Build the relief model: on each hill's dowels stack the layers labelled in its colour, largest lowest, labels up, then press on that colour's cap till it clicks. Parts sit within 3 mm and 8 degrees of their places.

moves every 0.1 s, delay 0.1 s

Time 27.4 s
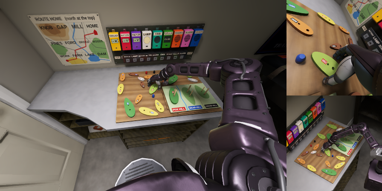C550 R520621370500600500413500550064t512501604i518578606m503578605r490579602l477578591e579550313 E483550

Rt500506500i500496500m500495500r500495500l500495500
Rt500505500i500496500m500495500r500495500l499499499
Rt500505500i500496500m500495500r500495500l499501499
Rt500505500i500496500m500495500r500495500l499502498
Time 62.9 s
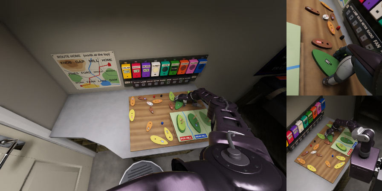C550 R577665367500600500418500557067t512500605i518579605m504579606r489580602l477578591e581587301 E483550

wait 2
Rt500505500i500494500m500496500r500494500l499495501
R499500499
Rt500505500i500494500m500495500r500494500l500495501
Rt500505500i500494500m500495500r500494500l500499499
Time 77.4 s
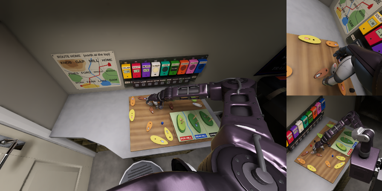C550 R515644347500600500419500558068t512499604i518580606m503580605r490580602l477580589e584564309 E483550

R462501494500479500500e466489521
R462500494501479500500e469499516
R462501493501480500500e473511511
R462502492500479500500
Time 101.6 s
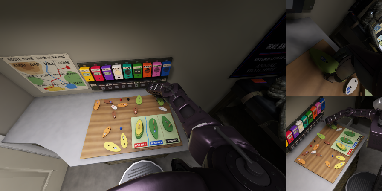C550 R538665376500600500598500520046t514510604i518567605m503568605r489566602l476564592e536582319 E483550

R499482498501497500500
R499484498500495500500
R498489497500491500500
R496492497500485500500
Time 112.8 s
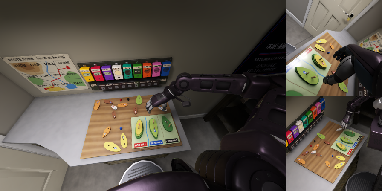C550 R519609315500600500401500485061t513503604i518576605m503576605r490576602l476576591e599550295 E483550

R499518499e500518499
R499524499e500525499
R499529499e500528500
R499530500e499527501
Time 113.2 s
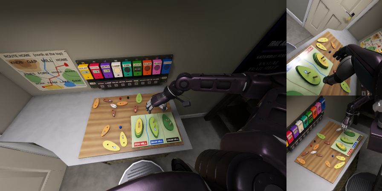C550 R519609315500600500401500485061t513503604i518576605m503576605r490576602l476576591e599549295 E483550

R499526500e500524500
R499522499e500522499
R499521499e501523499
R499521499e501522499
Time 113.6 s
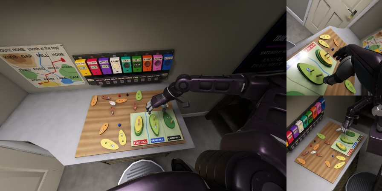C550 R519611315500600500401500485061t513503604i518576605m503576605r490576602l476576591e599551295 E483550

R499519499e500520499
R499520499e500521499
R499518499e500523499
R500513499e501518498
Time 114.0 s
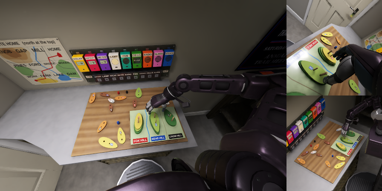C550 R518610315500600500401500485061t513503604i518576605m503576605r490576602l476576591e599550295 E483550

hold
R499501500
hold
hold
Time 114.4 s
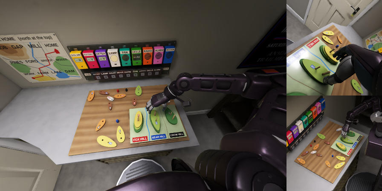C550 R519609315500600500401500485061t513503604i518576605m503576605r490576602l476576591e599549295 E483550

hold
R493501513l500502499
R487502527500501500500
R480503542500502500500
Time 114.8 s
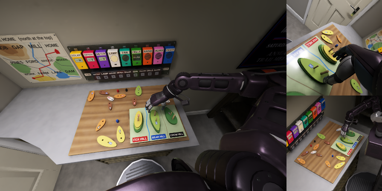C550 R517609319500600500401500485061t513503604i518576605m503576605r490576602l477576591e598549296 E483550

R477504550500503500500
R475505553500504500500e465501531
R475506554500504500500e463502529
R475507554501503500500e459505528
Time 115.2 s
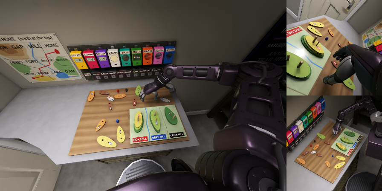C550 R508611338500600499401500489061t513503604i518576605m503576605r490576602l477575592e586549308 E483550

R475507554501503500500e458510525
R475507554501504500500e455512523
R476507552501504500500
R479506546501503500500
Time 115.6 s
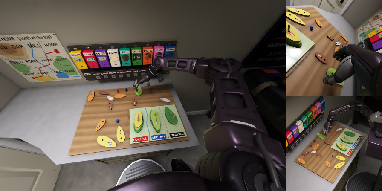C550 R499614360500600499400500493061t513503604i518576605m503576605r490576602l477575592e569552318 E483550

R483504538501502500500
R488503526501502500500
R492502517
R496500508
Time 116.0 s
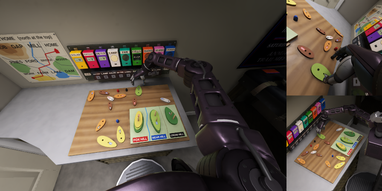C550 R493616374500600499400500496061t513503604i518576605m503576605r490576602l477575592e552558323 E483550

hold
hold
hold
hold
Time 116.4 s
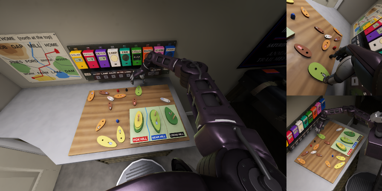C550 R492616375500600500400500496061t513503604i518576605m503576605r490576602l477575592e548559324 E483550

hold
R500499498
hold
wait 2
R499511499
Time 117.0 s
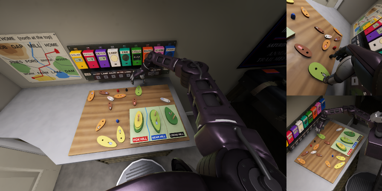C550 R492616375500600500400500496061t513503604i518576605m503576605r490576602l477575592e549558324 E483550

R499523499500501500500
R499530500500502499500e492514498
R499531500
R499528499501501500500
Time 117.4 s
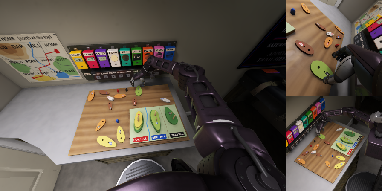C550 R492623375500600499400500498061t513503604i518576605m503576605r490576602l477575592e547563323 E483550

R499524499
R499517499
R499513499
R499507499
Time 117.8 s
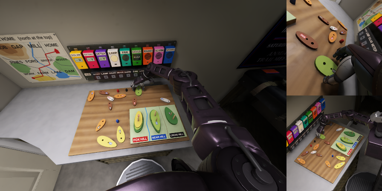C550 R492633376500600500400500499061t513503604i518576605m503576605r490576602l477575592e543569323 E483550

R499504498
R500501499
R500500499
hold
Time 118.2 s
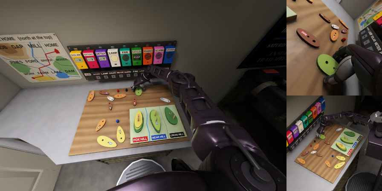C550 R492636376500600500400500499061t513503604i518576605m503576605r490576602l477575592e542571322 E483550

hold
Rt502514500i500488500m500490500
Rt502520501i501492501m500493502
Rt502521500i502488500m500489499
Rt502522498i502487499m500488497
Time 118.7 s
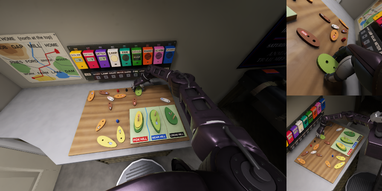C550 R492636376500600500400500499046t514511605i518570606m503570606r490576602l477575592e542571322 E483550

Rt501524497i502487499m500488498
Rt500524496
Rt499524496
Rt498525496i499488499
